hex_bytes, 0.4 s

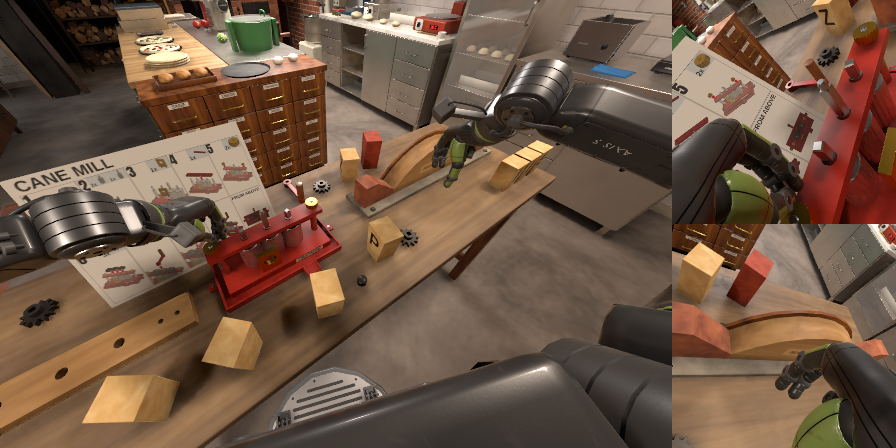R 247 310 428, 0 100 0, 3 0 100, 56, tips 15 11 124, 24 83 126, 6 82 125, -10 40 66, -21 39 59. L -254 377 289, 1 99 11, -16 11 -98, 0, tips 13 -47 122, 25 -53 125, 6 -54 127, -10 -41 60, -22 -41 55. Base. Camera 1315, 0 76 65, 100 0 0

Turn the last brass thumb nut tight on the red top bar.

7F77F67FC8008008006A380080080080080080080080080080080080080080080096D8DB7EA800800800FF48107967D97ED8347EC8018377E37F77F17CA7FE7EB7F17FC7FD801
